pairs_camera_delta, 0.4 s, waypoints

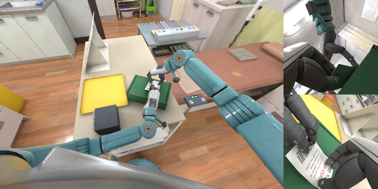R 81 -74 624, 2 53 85, -92 -33 22, 33, tips 15 22 124, 21 70 125, 4 71 125. L 57 -24 571, -4 -44 90, -21 88 42, 0, tips 16 -39 123, 21 -50 124, 5 -50 125. Base. Head 12 54. Camera 553, 0 -59 -81

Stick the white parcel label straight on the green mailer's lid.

R: position x=+0 y=-2 z=+1 rotation rx=-0.6 ry=+0.2 rz=-0.5 grip=+1 thumb thumb_x=+1 thumb_y=+0 thumb_z=+0 index index_x=+0 index_y=+2 index_z=+0 middle middle_x=+0 middle_y=+0 middle_z=+0 | L: position x=+0 y=+0 z=+1 rotation rx=+0.9 ry=+0.0 rz=+0.0 thumb thumb_x=+0 thumb_y=-8 thumb_z=-3 index index_x=-1 index_y=+6 index_z=-2 middle middle_x=+0 middle_y=+4 middle_z=-2 | base forward=+0 left=+0 turn_left=+0.0 | head pan=-0.4 tilt=+0.0
